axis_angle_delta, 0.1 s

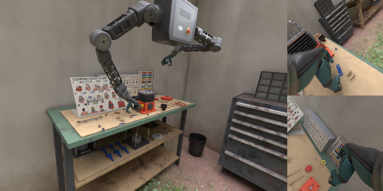R 299 -378 382, 0 1 -100, 91 42 0, 25, tips 16 19 106, 16 75 107, 6 43 74, -10 40 66. L 126 226 28, -1 0 -100, 31 95 0, 31, tips 16 -15 108, 16 -79 108, 6 -43 74, -10 -40 66. Base. Camera -636 908 425, 68 -70 -24, -70 -71 6

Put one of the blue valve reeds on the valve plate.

right position: 0.0 0.0 0.0; gripper: 2.5; thumb: 0.0 0.0 0.0; index: 0.0 0.0 0.0; ring: 0.0 0.0 0.0
left position: -0.6 0.0 -1.6; thumb: 0.0 0.0 0.0; index: 0.0 0.0 0.1; middle: 0.0 0.0 0.0; ring: 0.0 0.0 0.0
base: 0.0 0.0 0.0
